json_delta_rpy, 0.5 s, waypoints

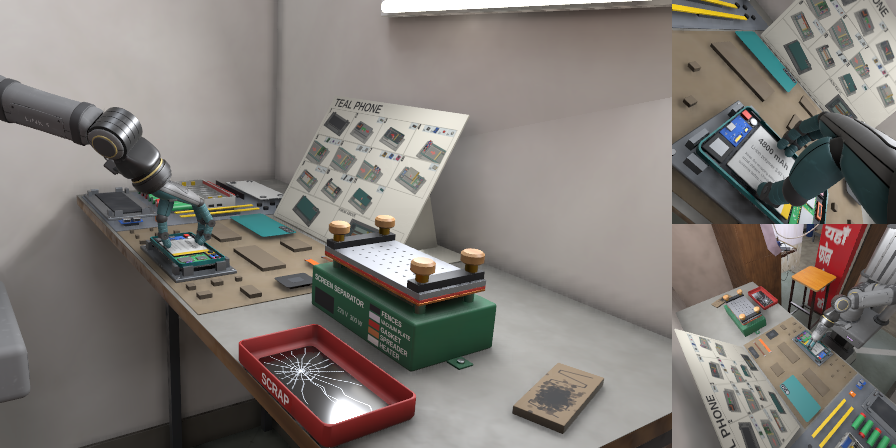R 442 44 34, 1 0 -100, 100 0 1, 43, tips 12 11 104, 18 67 105, 4 67 105. Base. Camera 98 -946 353, 53 80 -26, 84 -54 4

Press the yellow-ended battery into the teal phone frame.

{"arm": {"position": {"x": -1.0, "y": 0.6, "z": 7.4}, "rotation": {"roll": 0.0, "pitch": 0.5, "yaw": 0.1}, "grip": 0.54, "thumb": {"thumb_x": 0.3, "thumb_y": 0.4, "thumb_z": 0.3}, "index": {"index_x": -0.1, "index_y": 0.7, "index_z": 0.3}, "middle": {"middle_x": -0.4, "middle_y": 1.6, "middle_z": 1.1}}, "base": {"forward": 0.0, "left": -0.2, "turn_left": 0.0}}
